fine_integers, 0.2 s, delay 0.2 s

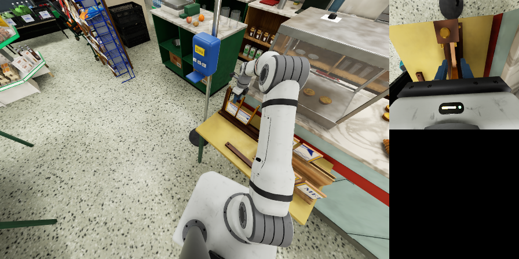R 684 215 180, 2 0 -100, 94 -34 2, 32. Base. Camera -14 181 812, 48 24 -84, 45 -89 0
68406,21457,17967,25672,17966,233,3153,0,0,0

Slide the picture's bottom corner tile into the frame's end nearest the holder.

67319,18842,27444,25677,17968,207,3153,-4,0,0
